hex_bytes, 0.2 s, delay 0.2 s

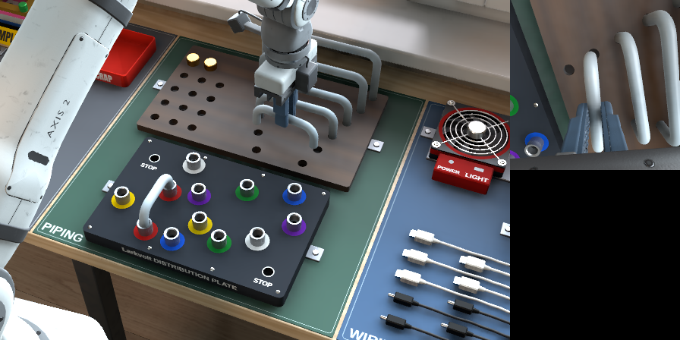R 41 869 900, 0 100 0, 51 -1 86, 12. Camera 939, -1 74 67, 100 1 0

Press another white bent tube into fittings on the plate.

7D071B7E48038019D4FF4
